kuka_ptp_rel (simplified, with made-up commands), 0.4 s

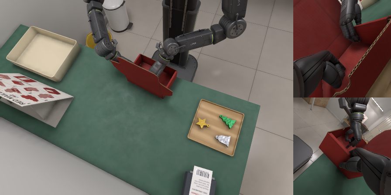R joints 22 37 -49 92 74 -60 -63, 404 -115 32, 0 0 -100, -2 100 0, 3, tips 14 50 101, 18 66 105, 4 65 105, -11 64 102, -23 69 92. L joints 3 23 -52 105 -11 -51 41, 391 24 18, 13 -5 -99, -91 38 -14, 0, tips 18 -37 68, 13 -49 107, 5 -36 62, -8 -34 55, -19 -32 50. Torso joints 847. Base. Camera 778 244 869, -29 -22 -93, -40 91 -9

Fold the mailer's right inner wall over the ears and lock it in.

R: PTP_REL {A1 -0.06, A2 0.06, A3 0.00, A4 0.13, A5 -0.05, A6 0.04, A7 0.06}
R: GRIP(0.0)
R: SET_thumb({thumb_x -1.5, thumb_y -1.9, thumb_z 2.6})
R: SET_index({index_x -0.4, index_y -2.7, index_z -1.3})
R: SET_middle({middle_x -0.1, middle_y -1.1, middle_z -0.6})
R: SET_ring({ring_x 0.5, ring_y 1.2, ring_z -0.6})
L: PTP_REL {A1 0.60, A2 1.14, A3 -0.18, A4 14.35, A5 -0.20, A6 -11.14, A7 -1.30}
L: SET_index({index_x 2.1, index_y 14.0, index_z -2.1})
